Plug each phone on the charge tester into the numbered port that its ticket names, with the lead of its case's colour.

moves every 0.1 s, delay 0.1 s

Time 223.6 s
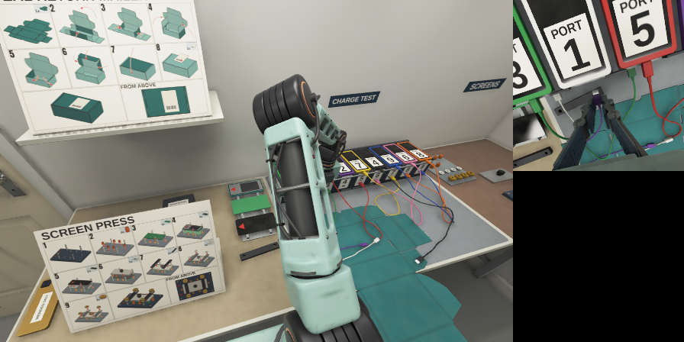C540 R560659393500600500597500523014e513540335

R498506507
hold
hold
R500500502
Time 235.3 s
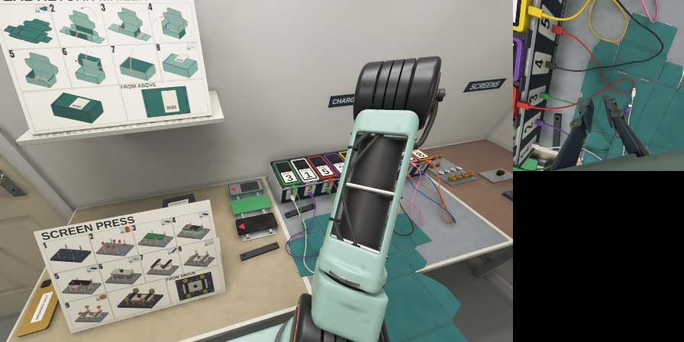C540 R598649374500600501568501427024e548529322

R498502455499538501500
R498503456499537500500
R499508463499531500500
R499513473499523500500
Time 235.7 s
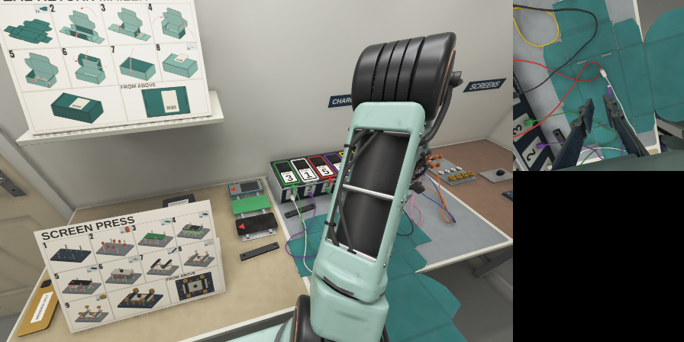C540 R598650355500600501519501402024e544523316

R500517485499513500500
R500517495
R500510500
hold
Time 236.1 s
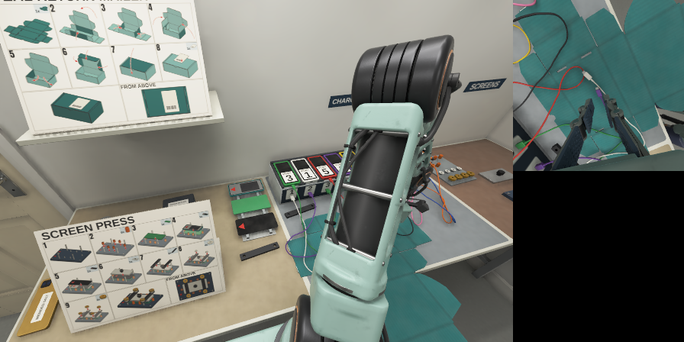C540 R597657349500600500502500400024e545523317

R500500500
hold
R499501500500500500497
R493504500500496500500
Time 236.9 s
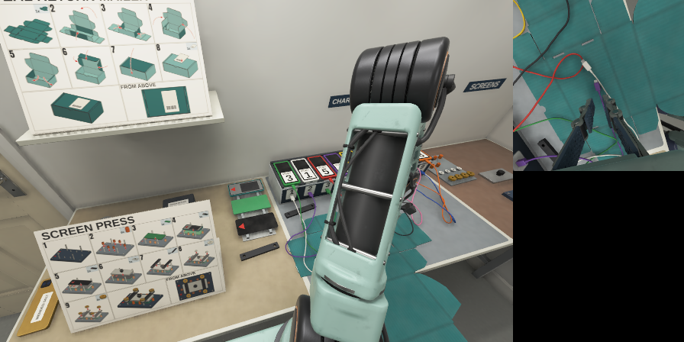C540 R590663348500600500516500401021e544524317

R492520499
R498512500500499501500
hold
hold
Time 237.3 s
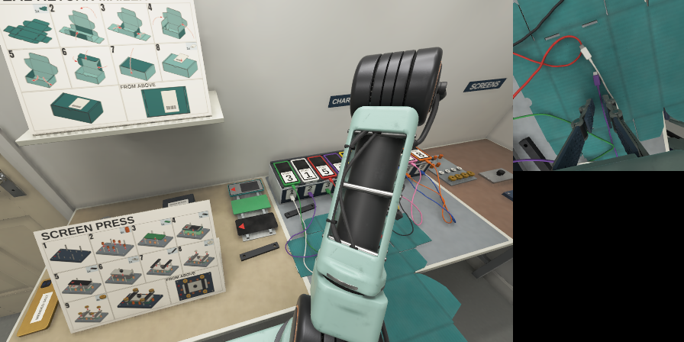C540 R586670348500600500522500403021e546527320

R500500500
hold
R500502499
R500503499
R500504500
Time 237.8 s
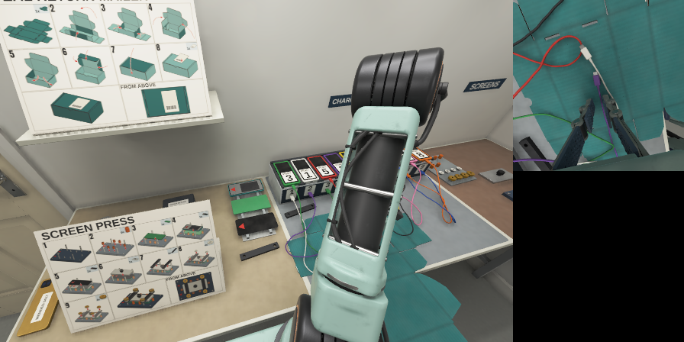C540 R587670348500600500522500403021e546527320

R500505500
R500505500
R500500500
hold
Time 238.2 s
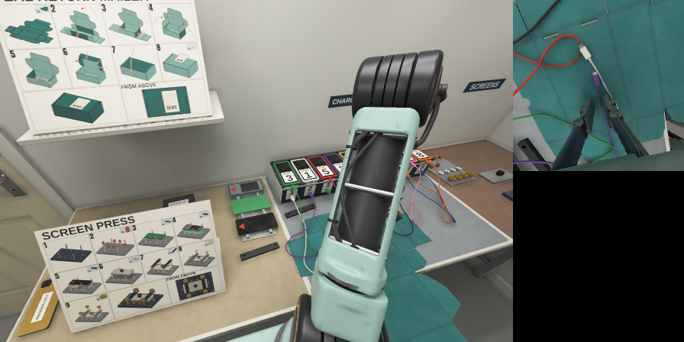C540 R587671348500600500522500403021e547527321

hold
hold
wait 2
R500500500500500499500
R501499500
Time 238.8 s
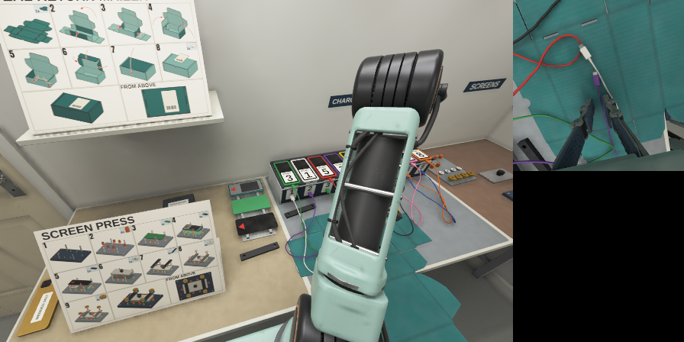C540 R586671348500600500522500403021e547527321

R506499498499502500500
R511500498500503500500
R514500499500504500500
R517500500500504500500
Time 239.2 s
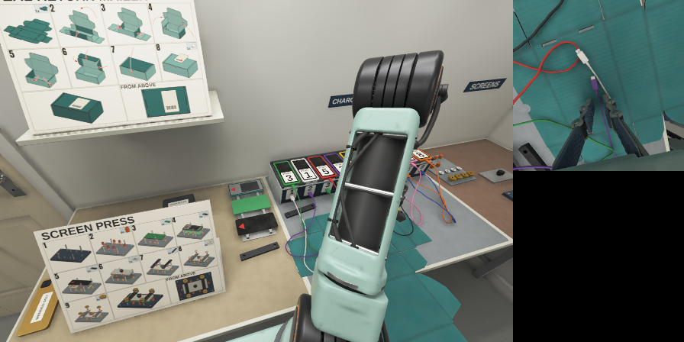C540 R589670347500600500519500402021e547527321

R519501501500503500500
R518500502
R511501502
hold
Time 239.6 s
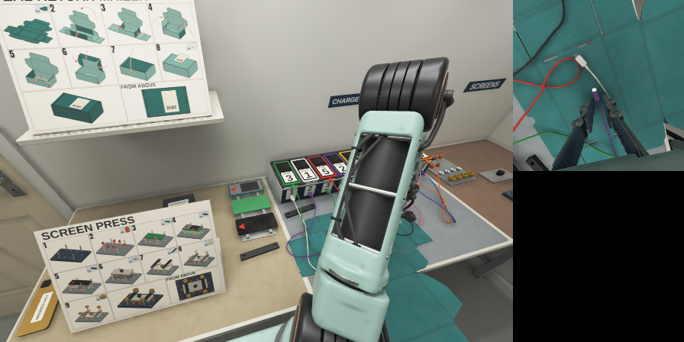C540 R597670348500600500516500401021e551530322

hold
R500502500
R500502500500500500479
hold
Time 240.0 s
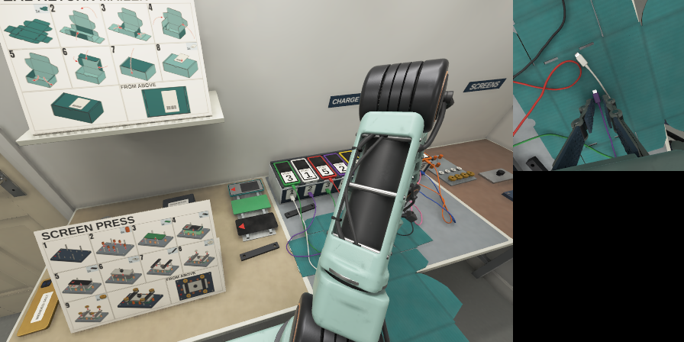C540 R597671348500600500516500401020e551530322

hold
hold
hold
hold
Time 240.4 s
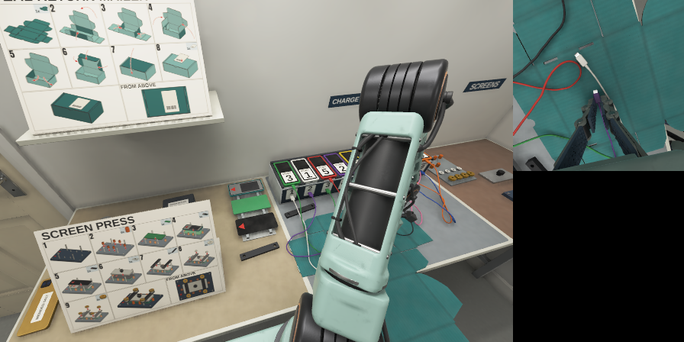C540 R597671348500600499516499401011e551530322

hold
hold
R501495498500498500500
R502488496500496500500
R504477494500491500500
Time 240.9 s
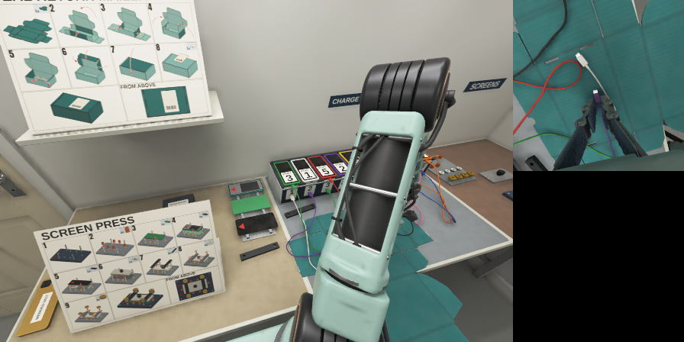C540 R597670347500600499517499401011e551530322

R505470493500484500500
R508466497500477500500
R509467504499471500500
R510471519499467501500
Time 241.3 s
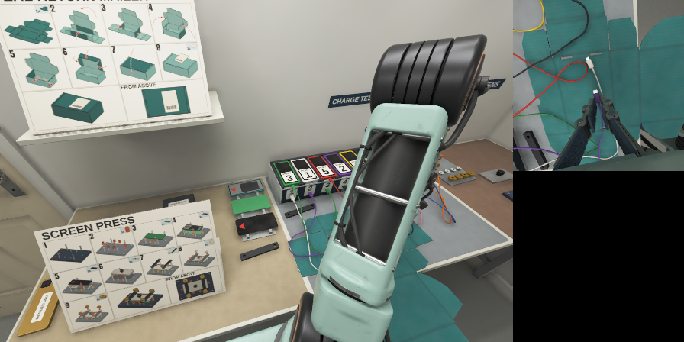C540 R600656346501600500544500410011e549523314

R509476532500465501500
R508480540500465500500
R507482542500466500500
R506485544500466500500
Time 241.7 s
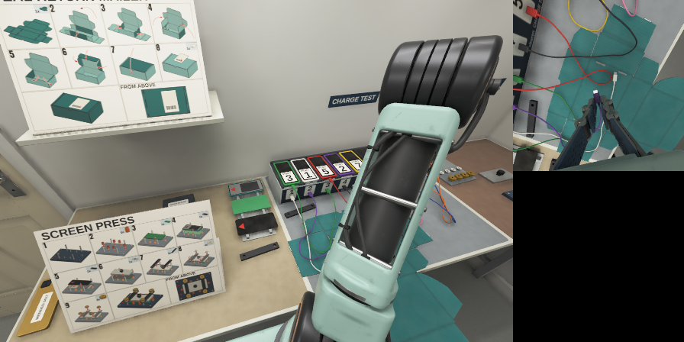C540 R604645360500600499583499445011e551522312

R504488546501467500500
R501493547501469500500
R499497547501470500500
R496502548501473500500
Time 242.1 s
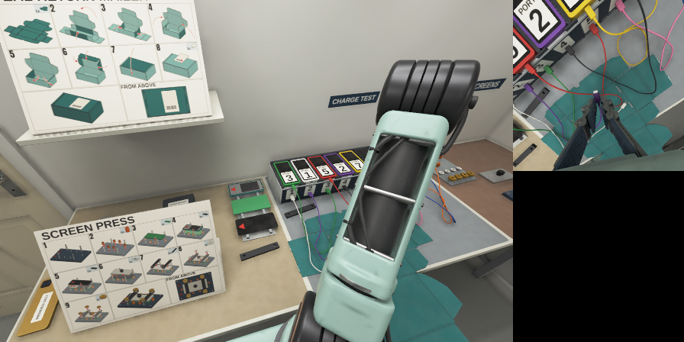C540 R605641377500600499599500485011e555529319

R494506548501476500500
R492509545501482500500
R493510539501489499500
R494508528501495499500
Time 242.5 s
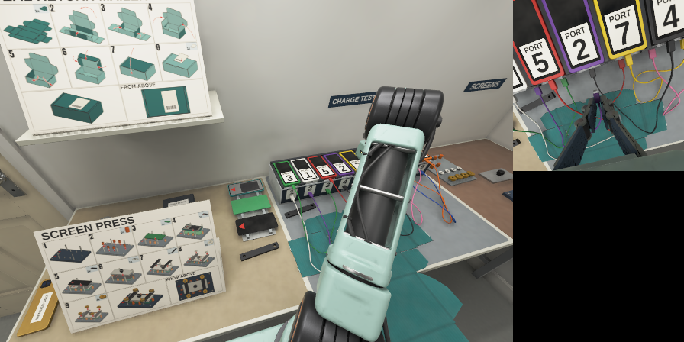C540 R602643397500600499598500521011e559541329

R496505518
R498502508
hold
hold
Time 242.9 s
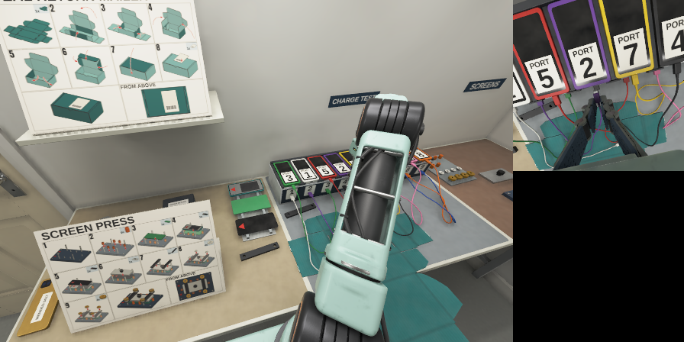C540 R600645406501600500597499525011e559547334

R500500503
R499500506500500501500
R498500507
R498500507
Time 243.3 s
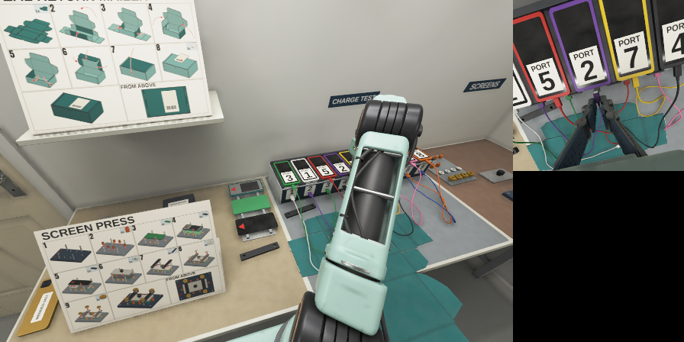C540 R600646408500600500597500525011e559548334

R498500508
R498500508
R498500509
R497500511
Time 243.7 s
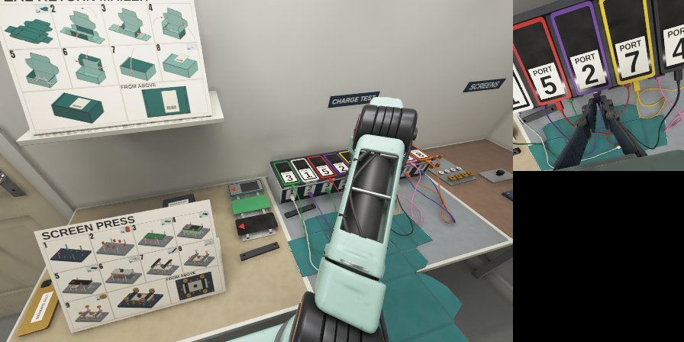C540 R599645410500600499597501525011e559551337

R498500510
hold
hold
R499500503
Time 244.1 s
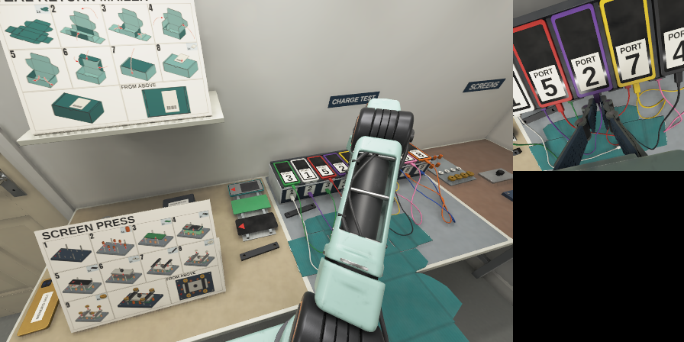C540 R599645411500600498597501525011e559553338

R500500499502500500510
hold
R501500499
hold
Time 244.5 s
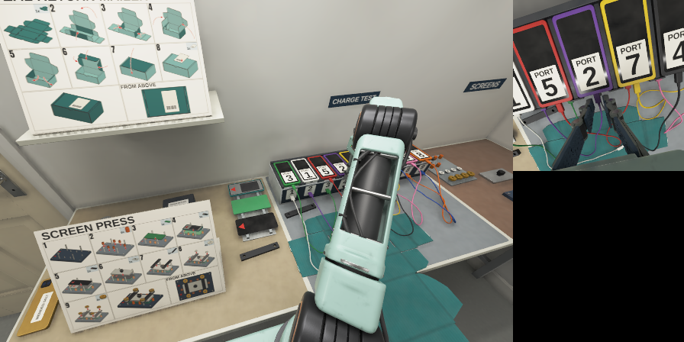C540 R599645410500600500597500525021e559551336

R500499499
R501495496500502500500
R503490491500506500500
R508490478500515500500
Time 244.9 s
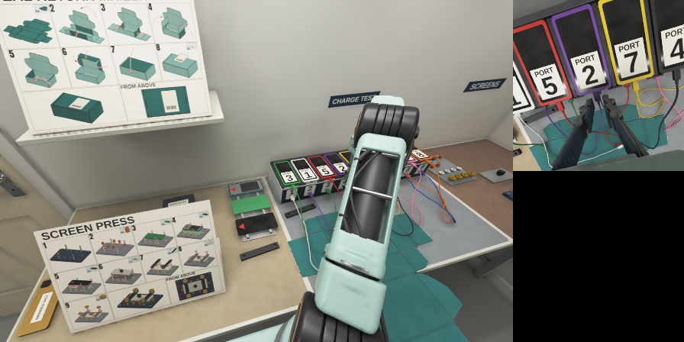C540 R599645410500600500597500524021e559550335

R512493464500523500500
R515496455500528500500
R516498450500532500500
R516500448499533500500
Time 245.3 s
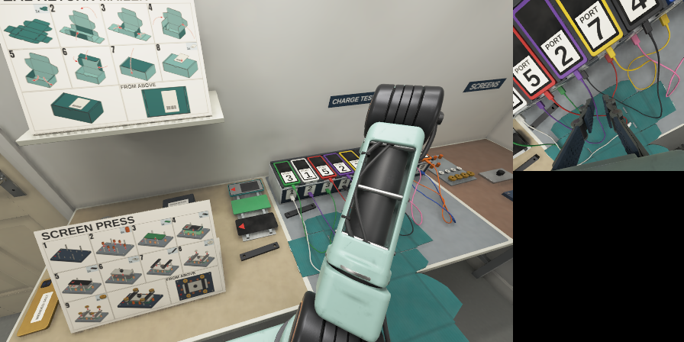C540 R605641393500600501599500487021e558539328

R517500448499533500500
R518500448499533500500
R517501449499532500500
R516506451499531500500
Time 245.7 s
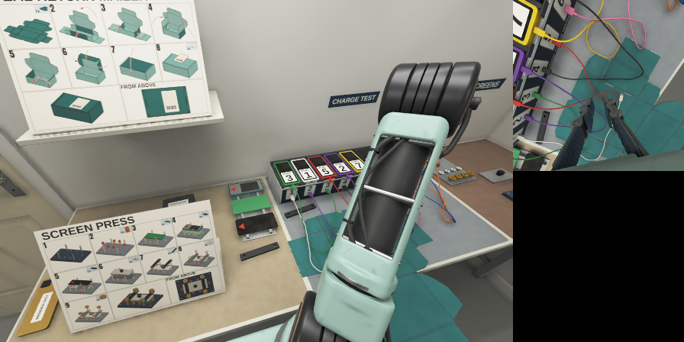C540 R613641371500600500581500441021e557529319

R515512455500529500500
R512523467500522500500
R508532479499514500500
R503532490
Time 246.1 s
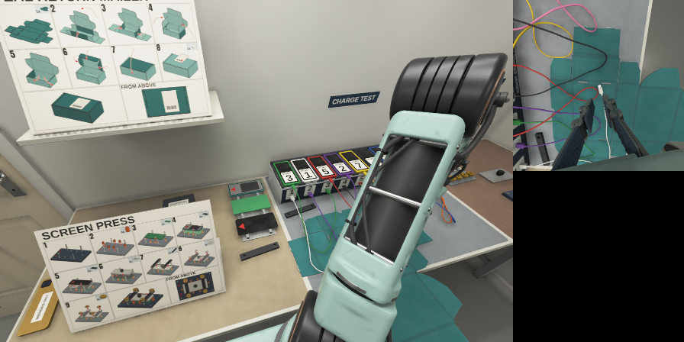C540 R619649354500600501552500415021e558527315

R501523497
R500512499500500500500
hold
hold
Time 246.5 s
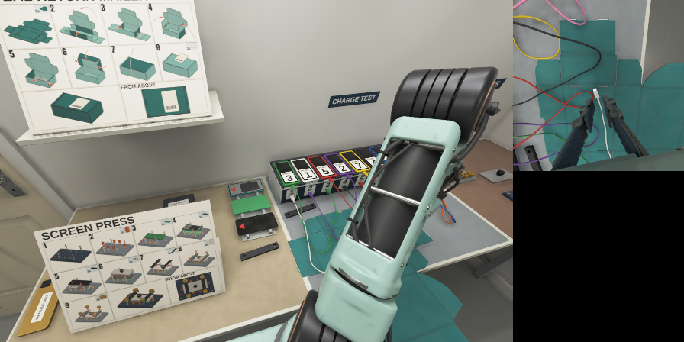C540 R619657352500600500550500413021e562531317

hold
hold
R495504498500499500500
R489510495
R484517492500498500500
